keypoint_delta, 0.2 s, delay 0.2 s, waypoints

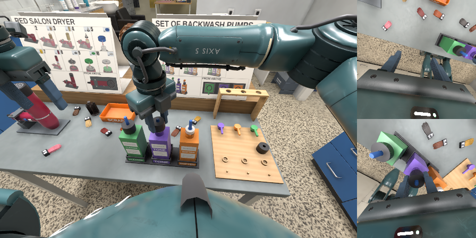R -58 288 261, 2 100 0, 68 -1 73, 36. L -323 208 251, 0 100 1, 100 0 -3, 76. Base. Head 5 46. Camera 464, 0 72 69, 100 0 0

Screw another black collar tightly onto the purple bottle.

R500511499510499513489500489 L500500500 B500500500
